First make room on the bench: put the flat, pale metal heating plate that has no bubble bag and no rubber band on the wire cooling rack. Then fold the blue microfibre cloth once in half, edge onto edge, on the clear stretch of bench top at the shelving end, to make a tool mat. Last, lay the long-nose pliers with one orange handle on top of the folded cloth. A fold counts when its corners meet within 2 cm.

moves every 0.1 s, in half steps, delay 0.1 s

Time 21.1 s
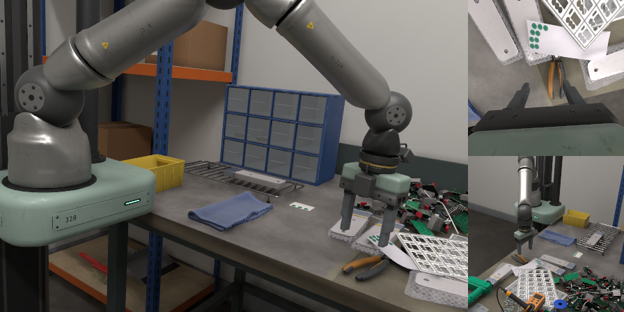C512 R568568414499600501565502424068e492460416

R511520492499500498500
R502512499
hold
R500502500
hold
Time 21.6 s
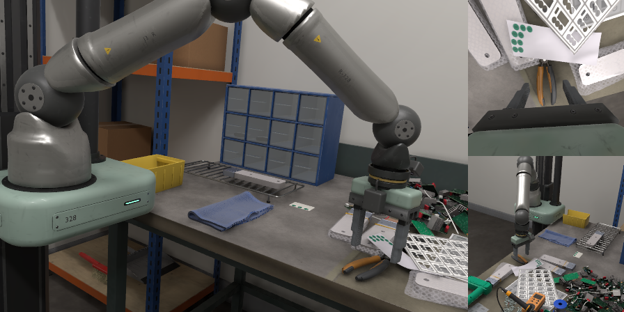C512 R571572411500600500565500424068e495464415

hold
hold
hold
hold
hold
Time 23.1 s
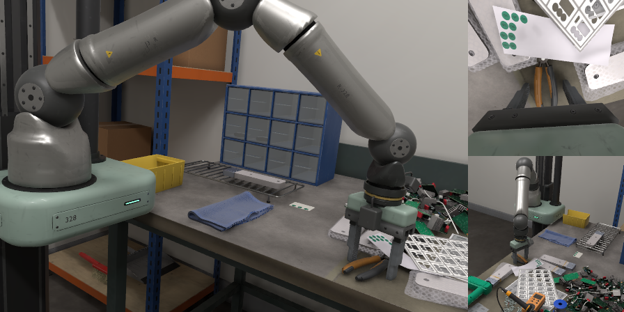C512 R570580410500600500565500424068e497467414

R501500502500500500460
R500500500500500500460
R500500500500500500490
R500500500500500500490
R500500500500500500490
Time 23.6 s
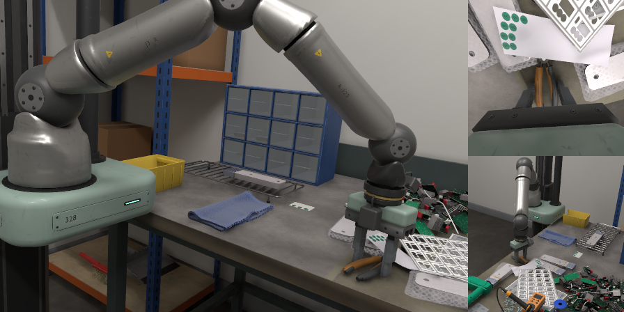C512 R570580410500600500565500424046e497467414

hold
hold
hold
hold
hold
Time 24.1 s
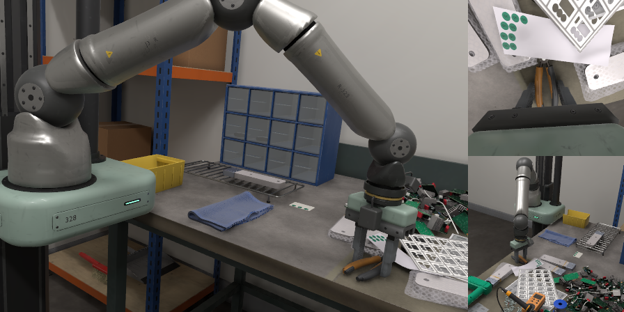C512 R570580410500600500565500424046e497467414

hold
R483500487
R467498474
R456492463
R456480463
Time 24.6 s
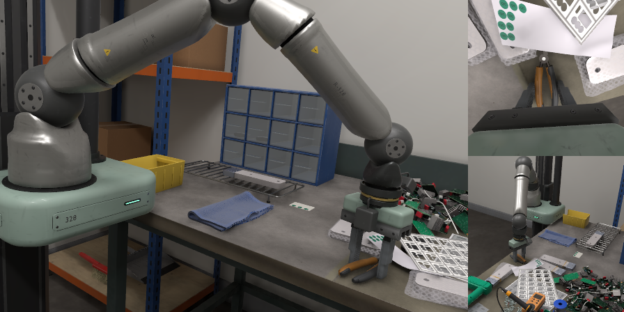C512 R566580407501600500565500424046e495465412

R466448480
R476424505
R464438538498496501500
R442470564500492503500
R433490578501490502500
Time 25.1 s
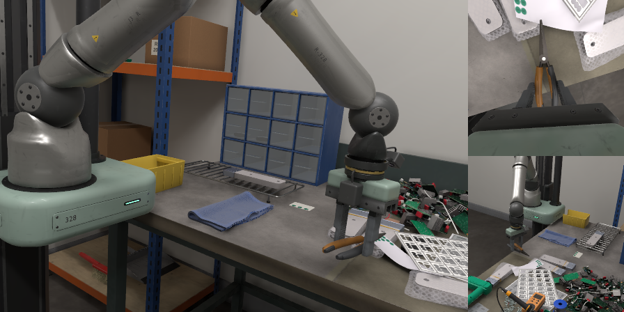C512 R556567405501600500566499425046e485452412

R429496580500490500500
R429498580500490500500
R429500580501490502500
R429500580501490502500
R429500580500490500500
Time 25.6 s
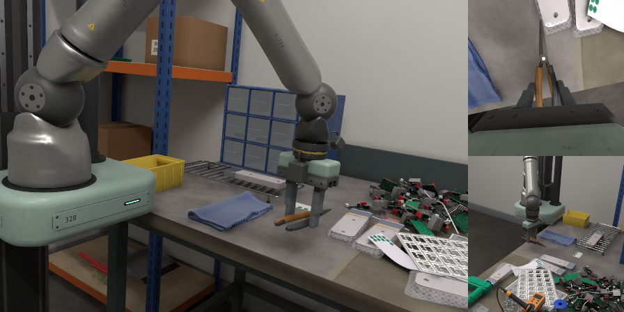C512 R534566429500600500573500432046e473439424

R428500578500492500500e467476546
R431500579500492500500
R429498580500490500500
R430502577501490502500
R436512573501492502500
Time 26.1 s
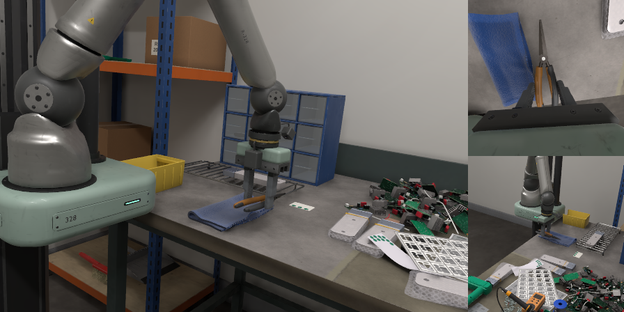C512 R516566449501600500578499438046e465434433

R445522564500492500500
R468534538
R489544513
R500542500
R499528498
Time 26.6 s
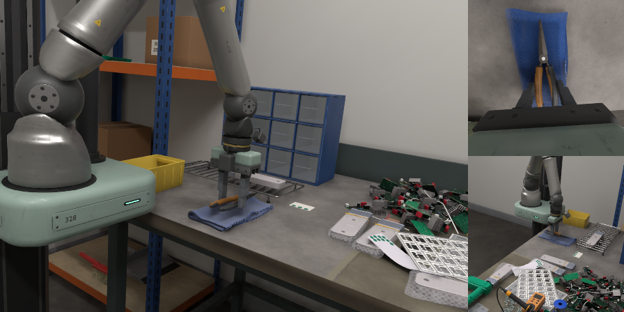C512 R505574463501600500582500442046e466436442

R500514500
R500504500
hold
hold
hold
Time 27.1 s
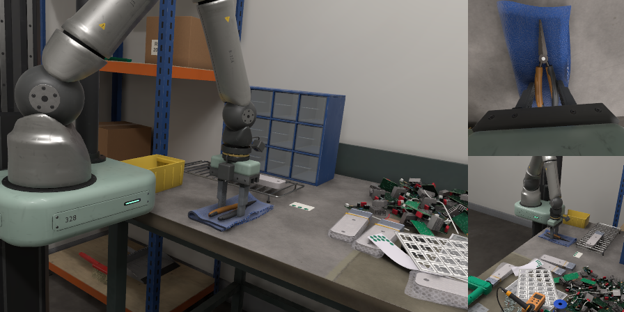C512 R505578462501600500582500442046e469438443

hold
R500502500500500500514
hold
hold
hold
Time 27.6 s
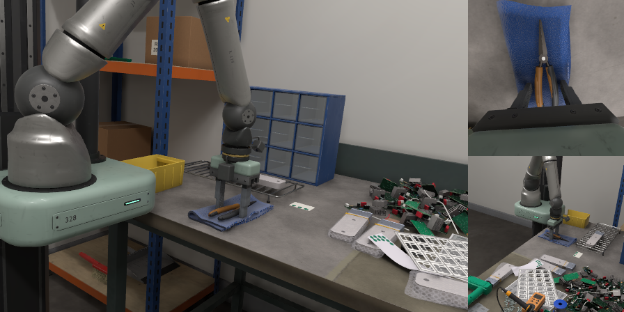C512 R505578462500600500582500442059e469438443

R500496500
R500478500
R500456500
R500430500
R502410499
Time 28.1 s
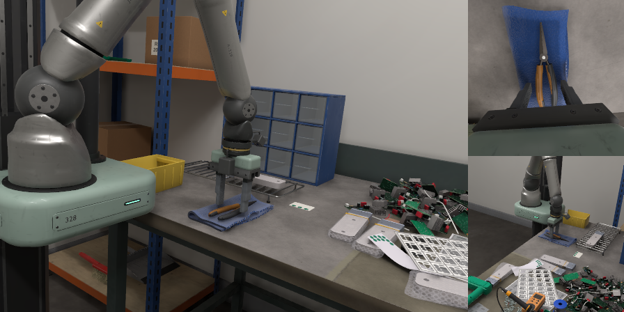C512 R505573462501600500582500442060e465435441

R500404500
R500410500
R500432500
R500456500
R500480500
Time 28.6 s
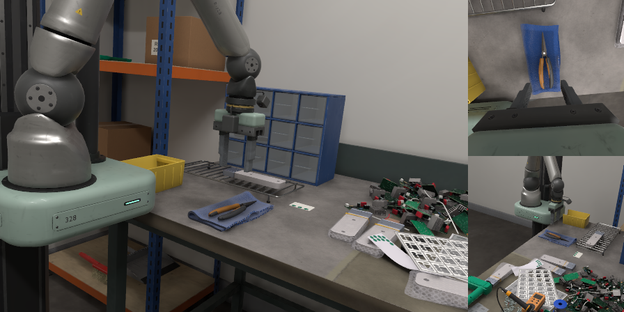C512 R505549462501600500582499442060e447426435

hold
hold
hold
hold
hold
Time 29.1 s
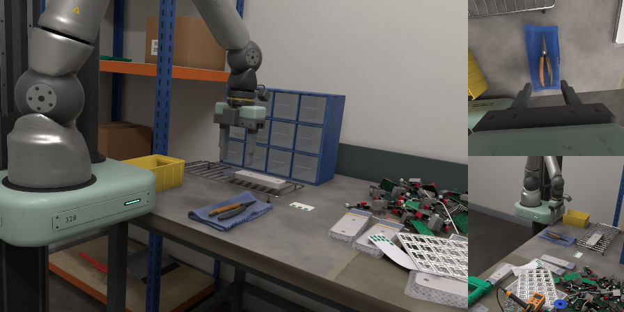C512 R505546462501600500582500442060e445425434

hold
hold
hold
hold
hold
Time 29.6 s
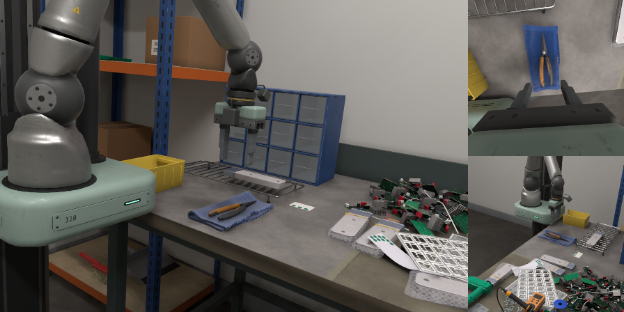C512 R505546462501600500582500442060e445425434

hold
hold
hold
hold
hold
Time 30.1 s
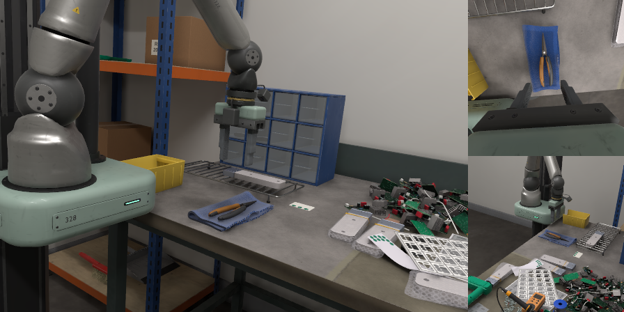C512 R505546462501600500582500442060e445425434

hold
hold
hold
hold
hold
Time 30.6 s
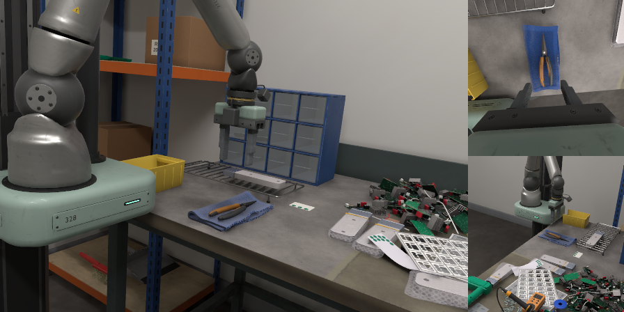C512 R505546462501600500582500442060e445425434

done
